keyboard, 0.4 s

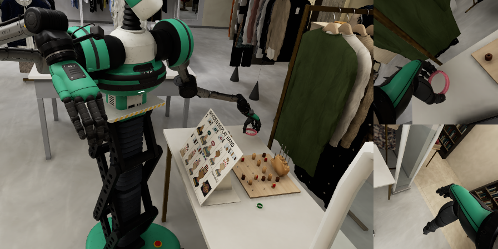R -179 333 564, 0 100 0, 72 0 -69, 96, tips 15 -12 123, 21 106 124, 4 106 125, -13 107 122, -28 104 102. L 461 852 1540, -2 100 0, -95 -2 -32, 69, tips 15 -7 125, 21 -91 125, 4 -91 125, -12 -84 121, -27 -85 110. Base. Camera 937, 5 48 88, 100 -10 0

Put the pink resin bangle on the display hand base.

L> a33 r20 s21 e15 x15
